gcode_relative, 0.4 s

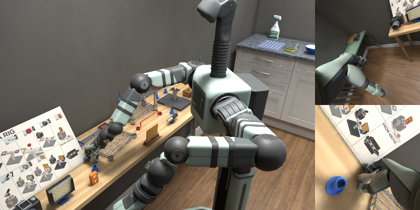R 608 -131 21, 1 0 -100, 74 -67 1, 35, tips 13 15 104, 18 63 105, 4 63 105, -10 63 103. L 496 453 258, 0 -1 -100, -99 -14 0, 81, tips 13 11 103, 17 -89 104, 3 -89 105, -10 -90 102. Base. Camera 520 957 914, -19 -85 -49, -98 21 1

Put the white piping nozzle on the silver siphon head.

T1 G91 G1 X-0.3 Y0.4 Z-1.9 A0.0 B0.0 C0.0 S21.1
T1 M100 (thumb) 0.1 2.9 0.0
T1 M100 (index) 0.0 -5.7 0.0
T1 M100 (middle) 0.0 -5.7 0.0
T1 M100 (ring) 0.0 -7.0 0.0
